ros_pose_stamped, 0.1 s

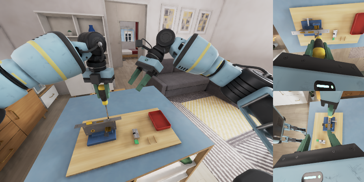R 526 -124 337, -15 65 -74, 97 23 1, 58. L 572 11 282, 0 0 -100, -33 -94 0, 29. Base. Camera 195 -27 508, 82 -26 -51, -30 -95 0
right_pose: {position: {x: 0.5256, y: -0.1243, z: 0.3367}, orientation: {x: -0.580, y: -0.731, z: -0.225, w: 0.279}}
right_gripper: {position: 0.0579}
left_pose: {position: {x: 0.5717, y: 0.0110, z: 0.2816}, orientation: {x: -0.986, y: 0.168, z: -0.002, w: 0.000}}
left_gripper: {position: 0.0289}
base: {forward: 0.0000, left: 0.0000, turn_left: 0.000}

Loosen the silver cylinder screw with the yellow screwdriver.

right_pose: {position: {x: 0.5255, y: -0.1243, z: 0.3366}, orientation: {x: -0.580, y: -0.731, z: -0.226, w: 0.279}}
left_pose: {position: {x: 0.5707, y: 0.0112, z: 0.2776}, orientation: {x: -0.954, y: 0.300, z: -0.002, w: 0.005}}
left_gripper: {position: 0.0000}
base: {forward: -0.0001, left: 0.0000, turn_left: 0.000}
